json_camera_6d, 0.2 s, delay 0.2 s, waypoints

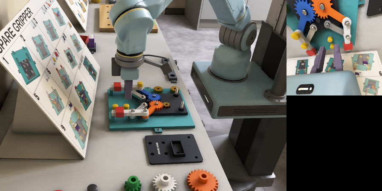R -38 -6 761, -6 83 55, 12 56 -82, 23. Camera 1337, 7 -83 -55
{"arm": {"position": [-0.038, -0.006, 0.761], "rotation": [0.991, -0.016, 0.135, 0.121, 0.556, -0.822], "gripper": 0.023}}

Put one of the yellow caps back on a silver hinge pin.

{"arm": {"position": [-0.042, 0.008, 0.774], "rotation": [0.990, -0.012, 0.139, 0.122, 0.562, -0.818], "gripper": 0.023}}
